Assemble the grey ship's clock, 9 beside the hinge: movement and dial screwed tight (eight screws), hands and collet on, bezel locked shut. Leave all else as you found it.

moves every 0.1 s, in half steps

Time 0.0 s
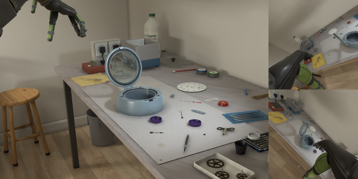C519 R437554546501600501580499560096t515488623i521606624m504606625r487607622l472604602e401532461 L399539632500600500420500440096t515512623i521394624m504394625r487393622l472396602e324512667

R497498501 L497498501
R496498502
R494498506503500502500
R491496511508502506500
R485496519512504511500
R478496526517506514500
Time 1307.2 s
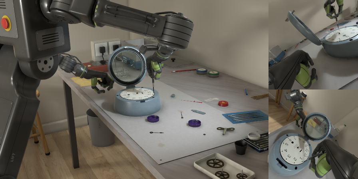C519 R517610584499599511454490588000t517535607i519553608m507545563r490543556l478541551e528545486 L463636621537593492412532463003t517466607i518440607m506457574r490460566l479461559e357566633

R496496502500428500500
R494496501502410501500
R494496501502396501500
R494498501500392500500e491506621
R494498501498392499500
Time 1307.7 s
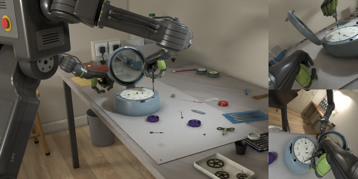C519 R516610584490599507403489524000t517535607i519553608m507545563r490543556l478541551e527550508 L463636621537593492412531463003t517466607i518440607m506457574r490460566l479461559e357566633

R497496498498392499500
R497496498498416499500
R497498498498458499500
hold
R501498496
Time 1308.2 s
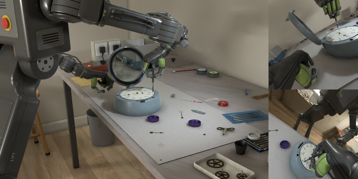C519 R515609584488599500407489466000t517535607i519553608m507545563r490543556l478541551e522550527 L463636621537593492413532463003t517466607i518440607m506457574r490460566l479461559e357566633

hold
hold
hold
hold
hold
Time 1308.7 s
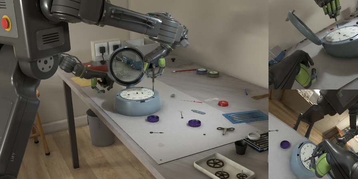C519 R515609584488599500406489466000t517535607i519553608m507545563r490543556l478541551e522549527 L463636621537593492413532463003t517466607i518440607m506457574r490460566l479461559e357566633

hold
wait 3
R462492492498490499500
R426488484497478498500e503496495
R412490477497474498500
R413494476498476499500
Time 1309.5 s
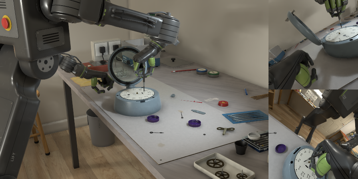C519 R503608581490599497411490455000t517535607i519553608m507545563r490543556l478541551e523549526 L463636621537593492413532463003t517466607i518440607m506457574r490460566l479461559e357566633

R413498476500476500500
R417498476499476502500
R443504481499482502500
R471508490
R489506495500498500500
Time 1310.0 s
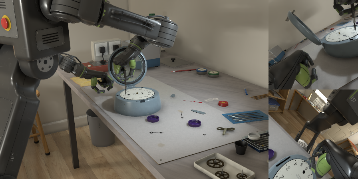C519 R486609576491599494420489440000t517535607i519553608m507545563r490543556l478541551e522553526 L463636621537593492413532463003t517466607i518440607m506457574r490460566l479461559e357566633

hold
R498498499
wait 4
R499498497
hold
hold
hold
R498502496500502500500
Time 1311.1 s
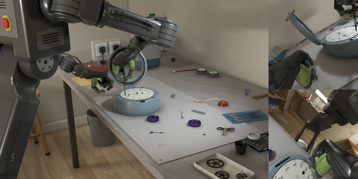C519 R485610576491599495421489440000t517535607i519553608m507545563r490543556l478541551e521553526 L463636621537593492413532463003t517466607i518440607m506457574r490460566l479461559e357566633

R496506495500504500500
hold
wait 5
R499500497
R499502497500502500500
R498502499500510500500
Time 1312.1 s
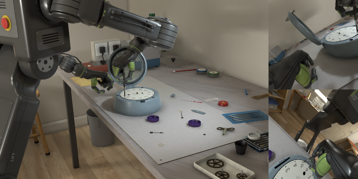C519 R485611576491599495419489442000t517535607i519553608m507545563r490543556l478541551e521554525 L463636621537593492413532463003t517466607i518440607m506457574r490460566l479461559e357566633

R498500499500522500500
R498500499500546500500e514498461
R500500500500572500500
R503500499501590498500
R501500498503600499500
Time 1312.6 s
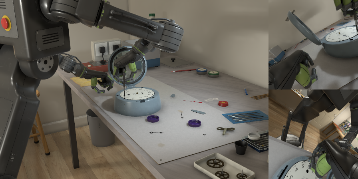C519 R485611577490600500401490489000t517535607i519553608m507545563r490543556l478541551e525554511 L463636621537593492413532463003t517466607i518440607m506457574r490460566l479461559e357566633

R501500498502606501500e513488391
R503500499500604500500
R503500499500592500500
R501500498503580499500
R498500499501574498500e493496450
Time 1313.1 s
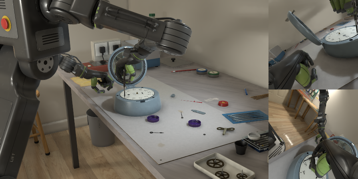C519 R486611577494600508429490570000t517535607i519553608m507545563r490543556l478541551e527549487 L463636621537593492413532463003t517466607i518440607m506457574r490460566l479461559e357566634

R497500498500572500500e482522455
R497500498502570501500e471546457
R497500498501574498500e458572462
R498500499501580498500
R501502498501586498500
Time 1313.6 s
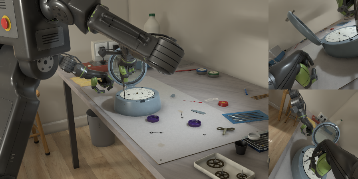C519 R486611577501599510490490599000t517535607i519553608m507545563r490543556l478541551e518562478 L463636621537593492413532463003t517466607i518440607m506457574r490460566l479461559e357566633

R500502500499594497500
R500502500498604499500
R499502497500608500500
R498502496499604497500
R495502497498572496500
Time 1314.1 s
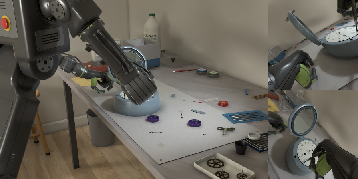C519 R487611576509599507574489567000t517535607i519553608m507545563r490543556l478541551e498588490 L463636621537593492413532463003t517466607i518440607m506457574r490460566l479461559e357566633

R494502498497528498500
hold
hold
R499496497498500499500
R498492499498492499500
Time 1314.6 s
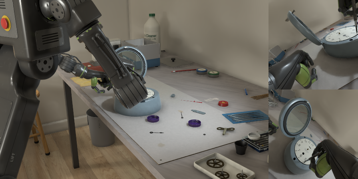C519 R487611576511599505582489556000t517535607i519553608m507545563r490543556l478541551e494591495 L463636621537593492413532463003t517466607i518440607m506457574r490460566l479461559e357566633

R497492501498454499500
R500492500500416500500
R499494497502396501500e596398417
R499496497501392503500
R498496496499398502500
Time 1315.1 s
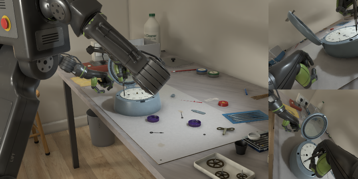C519 R487610576506599509523490597000t517535607i519553608m507545563r490543556l478541551e512572480 L463636621537593492413532463003t517466607i518440607m506457574r490460566l479461559e357566633

R498494499501406503500
R497494501502414504500
R499494502502422504500
R501496503502428501500
R499496502502426501500
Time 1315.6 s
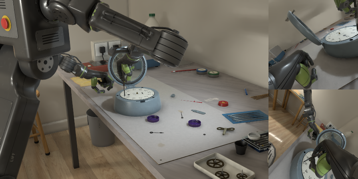C519 R486610577497599510449490585000t517535607i519553608m507545563r490543556l478541551e523555481 L463636621537593492413532463003t517466607i518440607m506457574r490460566l479461559e357566633

R497496501501420503500
R497496501501416503500
R494496501500408500500
R494496501500396500500e499512603
R494498498500392500500
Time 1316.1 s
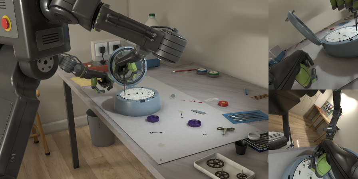C519 R486609577490599504402489519000t517535607i519553608m507545563r490543556l478541551e524558500 L463636621537593492412532463003t517466607i518440607m506457574r490460566l479461559e357566633

R496498499500392500500e487498616
R497500498500392500500
R497498498500400500500e478486605
R497498498498436499500
hold
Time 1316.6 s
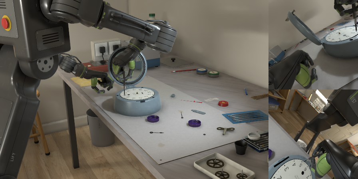C519 R485609576489599495423488438000t517535607i519553608m507545563r490543556l478541551e520556526 L463636621537593492413532463003t517466607i518440607m506457574r490460566l479461559e357566633

hold
hold
hold
hold
R499500497
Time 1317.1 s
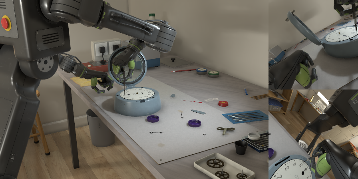C519 R485609576490599494423489437000t517535607i519553608m507545563r490543556l478541551e520556526 L463636621537593492413532463003t517466607i518440607m506457574r490460566l479461559e357566633

hold
hold
hold
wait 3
R498502499500488500500
R498504496500478500500e495494518
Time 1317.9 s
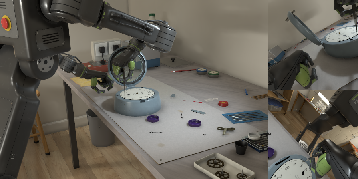C519 R485610576490599494426489434000t517535607i519553608m507545563r490543556l478541551e520556527 L463636621537593492413532463003t517466607i518440607m506457574r490460566l479461559e357566633

R497502498500484500500
hold
hold
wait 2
R499498497
hold
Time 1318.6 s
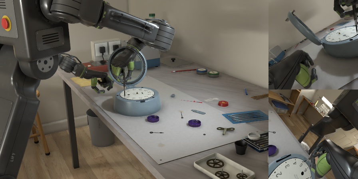C519 R485611576491599493430489429000t517535607i519553608m507545563r490543556l478541551e519555529 L463636621537593492413532463003t517466607i518440607m506457574r490460566l479461559e357566633

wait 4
R498500499
R498502499500502500500
R498502499500508500500
R499500497500520500500
R499500497501544498500
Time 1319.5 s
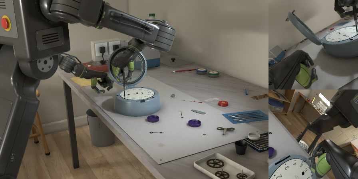C519 R485611576490599494423489438000t517535607i519553608m507545563r490543556l478541551e520556527 L463636621537593492413532463003t517466607i518440607m506457574r490460566l479461559e357566633

R501500498501568498500e520502441
R501500498500584500500
R501500498502594501500
R503500499502598501500
R503500499500600500500e513486398
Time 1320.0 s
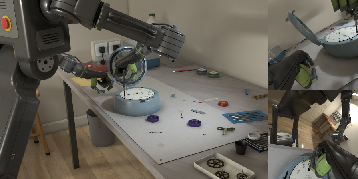C519 R485611577490599504402489515000t517535607i519553608m507545563r490543556l478541551e525556505 L463636621537593492413532463003t517466607i518440607m506457574r490460566l479461559e357566633

R501500498500600500500
R501500498501596498500
R501500498501588498500
R499500497502578501500
R497502498502574501500e482520452
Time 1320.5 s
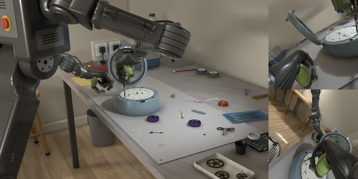C519 R486611577496599510444490582000t517535607i519553608m507545563r490543556l478541551e525551484 L463636621537593492413532463003t517466607i518440607m506457574r490460566l479461559e357566633

R497502498501574498500e465554455
R498502496501576498500e455568463
R499502497501582498500
R500502500499592497500
R500502500499598497500
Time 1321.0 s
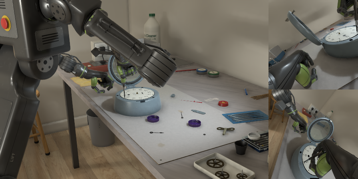C519 R487611577505599510517489598000t517535607i519553608m507545563r490543556l478541551e514569477 L463636621537593492413532463003t517466607i518440607m506457574r490460566l479461559e357566633

R501502498501602498500
R501504498499602497500
R498504499498598499500
R495502497498570499500
R496502495497532498500e472520532
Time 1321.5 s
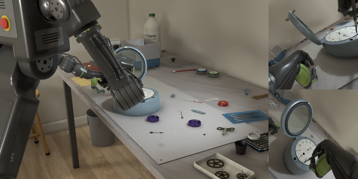C519 R487611576510599505581488558000t517535607i519553608m507545563r490543556l478541551e492592492 L463636621537593492413532463003t517466607i518440607m506457574r490460566l479461559e357566633

hold
R499502497498500499500
hold
R498500499
R498494499498498499500
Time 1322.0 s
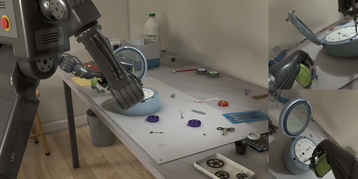C519 R487611576511599504582488557000t517535607i519553608m507545563r490543556l478541551e491592494 L463636621537593492413532463003t517466607i518440607m506457574r490460566l479461559e357566633

R498492499498468499500
R500492500500424500500
R501494498500398500500
R501494496501392503500e601388428
R498496496501396503500
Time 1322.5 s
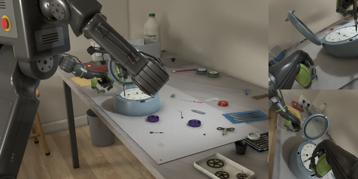C519 R487610576506599509519490598000t517535607i519553608m507545563r490543556l478541551e509576480 L463636621537593492413532463003t517466607i518440607m506457574r490460566l479461559e357566633

R497496498501404503500
R497494501502412501500
R501494503503418502500e545428516
R502494501501424503500
R502494501502424501500
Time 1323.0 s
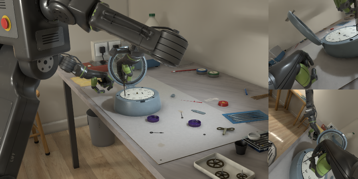C519 R486610576497599510445490583000t517535607i519553608m507545563r490543556l478541551e523555480 L463636621537593492413532463003t517466607i518440607m506457574r490460566l479461559e357566633

R497496501502420501500
R496496502501418503500
R494496501501408503500
R494496501502398501500
R496498499500392500500
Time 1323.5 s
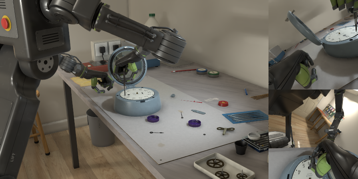C519 R486610577489599505401489513000t517535607i519553608m507545563r490543556l478541551e524558499 L463636621537593492412531463003t517466607i518440607m506457574r490460566l479461559e357566633

R494498498500392500500e488502619
R494498498498392499500
R497498498498396499500e478486608
R499498497498428499500
R501498498499470497500
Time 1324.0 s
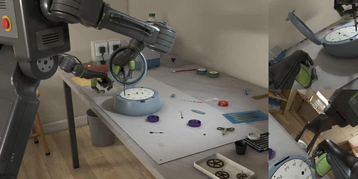C519 R485610576489599494424488436000t517535607i519553608m507545563r490543556l478541551e520557525 L463636621537593492413532463003t517466607i518440607m506457574r490460566l479461559e357566633

hold
hold
hold
hold
hold
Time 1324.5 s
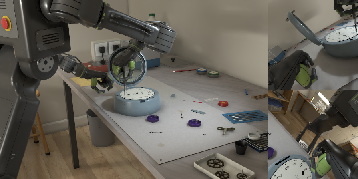C519 R485610576490599494424489436000t517535607i519553608m507545563r490543556l478541551e520557526 L463636621537593492413532463003t517466607i518440607m506457574r490460566l479461559e357566634

hold
hold
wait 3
R498502496500516500500
R497504493500528500500
R499502494500522500500
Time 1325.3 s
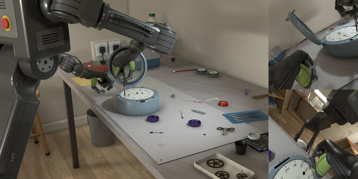C519 R485610576490599495418489444000t517535607i519553608m507545563r490543556l478541551e520558523 L463636621537593492413532463003t517466607i518440607m506457574r490460566l479461559e357566634

hold
R498498499
hold
hold
hold
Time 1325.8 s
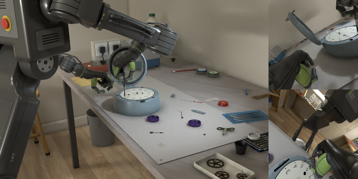C519 R485611576489599496416489447000t517535607i519553608m507545563r490543556l478541551e521558522 L463636621537593492413532463003t517466607i518440607m506457574r490460566l479461559e357566634

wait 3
R498500499
R498502499502502501500
R498502499500510500500
R501500498500522500500
R501500498500544500500
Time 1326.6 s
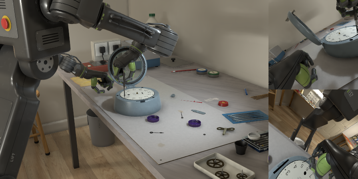C519 R485611576489599497412489454000t517535607i519553608m507545563r490543556l478541551e521558520 L463636621537593492413532463003t517466607i518440607m506457574r490460566l479461559e357566634

R501500498500570500500
R501500498501588498500e515500409
R501500498501598498500
R501500498500602500500
R501500498502602501500e504480404
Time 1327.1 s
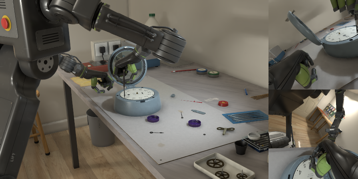C519 R485611576491599505406489532000t517535607i519553608m507545563r490543556l478541551e524558496 L463636621537593492413532463003t517466607i518440607m506457574r490460566l479461559e357566633

R501502498501594498500
R501502498501584498500
R499502497500580500500e485508447
R497502498502576501500e467540452
R497502498501576498500e455564460
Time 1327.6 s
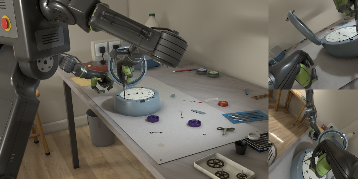C519 R486611577497599511457489590000t517535607i519553608m507545563r490543556l478541551e521558479 L463636621537593492412532463003t517466607i518440607m506457574r490460566l479461559e357566633

R498502499499582497500
R500502500501590498500e438588492
R501502498501596498500
R501502498499602497500
R500502500499606497500
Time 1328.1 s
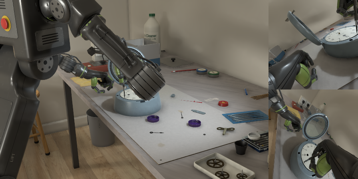C519 R487611576507599510538489592000t517535607i519553608m507545563r490543556l478541551e503581480 L463636621537593492413532463003t517466607i518440607m506457574r490460566l479461559e357566634

R498504499499606497500
R497502498499582497500e416560572
R495502497498540499500
hold
hold
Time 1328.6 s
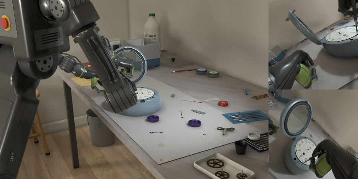C519 R487611576511599505582488557000t517535607i519553608m507545563r490543556l478541551e486595493 L463636621537593492413532463003t517466607i518440607m506457574r490460566l479461559e357566633

hold
R499498497
R501494498499492502500
R500492500499456502500
R501492498500414500500
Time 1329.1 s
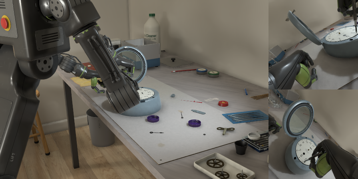C519 R487610576510599505573489567000t517535607i519553608m507545563r490543556l478541551e490593490 L463636621537593492413532463003t517466607i518440607m506457574r490460566l479461559e357566633

R499494497502396501500e609406419
R499494497502394501500
R498496499501398503500
R497494501501406503500
R497494501501412503500
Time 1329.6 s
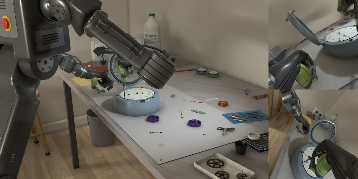C519 R486610576502599510488490599000t517535607i519552608m507545563r490543556l478541551e515567477 L463636621537593492412532463003t517466607i518440607m506457574r490460566l479461559e357566634

R500494500502416501500
R502496501502420501500
R500496500501418503500
R496496502501412503500
R494496501502406501500
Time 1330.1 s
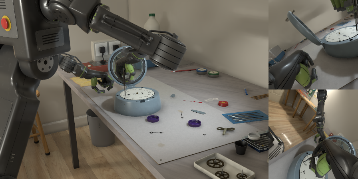C519 R486610577494600508422490562000t517535607i519553608m507545563r490543556l478541551e522560487 L463636621537593492412532463003t517466607i518440607m506457574r490460566l479461559e357566633

R494496501502398501500
R496498499501394503500
R496498499499392502500e493498618
R496498499498392499500
R497498498499392497500e482482610
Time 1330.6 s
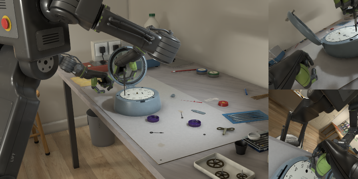C519 R485610577489599499405489470000t517535607i519552608m507545563r490543556l478541551e521561515 L463636621537593492412531463003t517466607i518440607m506457574r490460566l479461559e357566634

R498500496498416499500e485478584
R499498497498460499500
hold
R499498497
hold
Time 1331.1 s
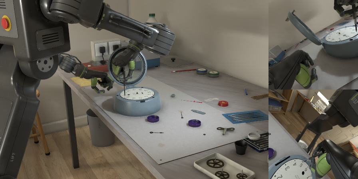C519 R485610576490599494423489437000t517535607i519552608m507545563r490543556l478541551e519558526 L463636621537593492413532463003t517466607i518440607m506457574r490460566l479461559e357566633

hold
hold
hold
hold
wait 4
R498502496500496500500
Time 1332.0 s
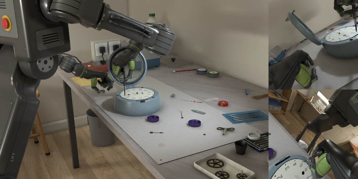C519 R485610576490599494423489437000t517535607i519552608m507545563r490543556l478541551e519558526 L463636621537593492413532463003t517466607i518440607m506457574r490460566l479461559e357566633

R499504494500492500500e503490507
R499502494
hold
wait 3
R498498499500498500500
hold
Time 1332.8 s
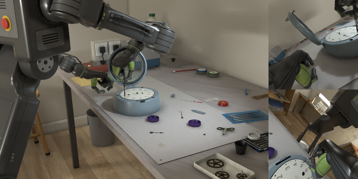C519 R485611576491599494426489434000t517535607i519552608m507545563r490543556l478541551e519557527 L463636621537593492413532463003t517466607i518440607m506457574r490460566l479461559e357566634

hold
hold
R498500499
R498502499503502499500
R498502499501510498500
R501502498500520500500
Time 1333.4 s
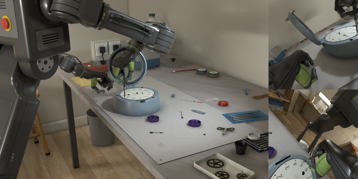C519 R485611576491599494424490436000t517535607i519553608m507545563r490543556l478541551e519557526 L463636621537593492413532463003t517466607i518440607m506457574r490460566l479461559e357566634

R501502498500542500500
R501500498500566500500
R501500498500584500500
R501500498500592500500e517500406
R501500498500596500500
